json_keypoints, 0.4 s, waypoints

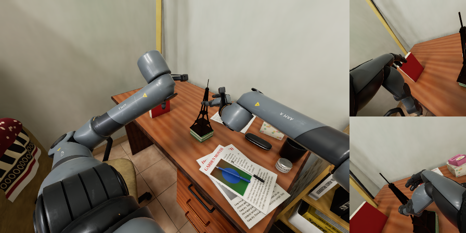R 587 403 231, 4 93 -37, 100 -4 0, 56, tips 17 10 123, 27 83 125, 6 83 125, -16 84 121. L 413 522 268, 16 20 -97, -56 -79 -25, 96, tips 17 23 117, 30 -116 118, 6 -117 119, -19 -117 115. Camera 105 69 542, 52 63 -58, 77 -63 0
{"right": {"points": [581.9, 291.8, 275.2, 548.9, 404.8, 230.4, 625.0, 401.4, 230.6], "thumb": [16.7, 10.4, 123.5], "index": [26.8, 82.9, 124.7], "middle": [5.6, 83.1, 124.7], "ring": [-15.9, 84.1, 121.0]}, "left": {"points": [393.8, 498.0, 384.0, 380.9, 475.7, 253.2, 445.4, 567.5, 282.7], "thumb": [17.0, 23.0, 116.6], "index": [30.2, -115.9, 117.7], "middle": [5.6, -116.8, 118.7], "ring": [-19.0, -117.1, 115.2]}}

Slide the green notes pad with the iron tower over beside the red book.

{"right": {"points": [570.2, 202.1, 305.3, 539.9, 314.5, 257.0, 616.4, 308.9, 257.0], "thumb": [16.8, 9.9, 123.4], "index": [26.5, 83.2, 124.7], "middle": [5.6, 83.6, 124.6], "ring": [-15.6, 83.7, 120.7]}, "left": {"points": [433.3, 406.6, 334.8, 398.8, 410.7, 206.1, 485.7, 480.9, 237.3], "thumb": [16.9, 23.0, 116.4], "index": [29.9, -115.9, 117.7], "middle": [5.6, -116.6, 118.8], "ring": [-19.1, -117.0, 115.2]}}
